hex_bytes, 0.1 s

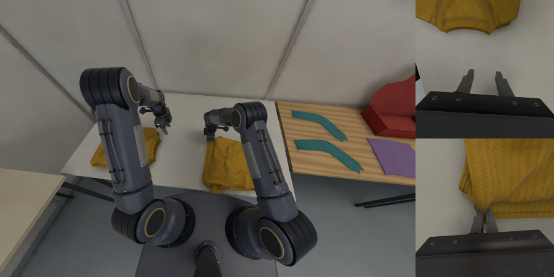R 22 770 500, 0 100 0, -8 0 -100, 6. L -235 636 492, 0 100 0, 11 0 99, 45. Base. Head 6 56. Camera 795, 0 83 56, 100 0 0

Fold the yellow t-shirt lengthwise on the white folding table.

81780C7917FF802799F46800800800800800800968800800800800800
